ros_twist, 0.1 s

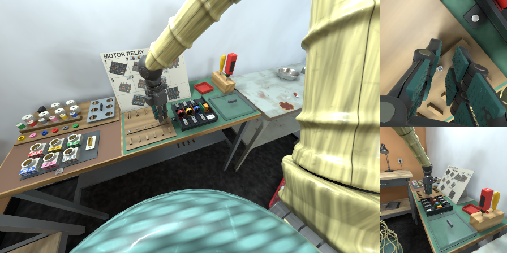R 606 21 55, -1 1 -100, -78 -62 0, 18. Camera 127 -18 482, 66 -15 -74, -22 -98 0

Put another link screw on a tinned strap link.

twist: {linear: {x: 0.000, y: 0.001, z: -0.010}, angular: {x: 0.00, y: 0.00, z: 0.00}}
gripper: {position: 0.018}
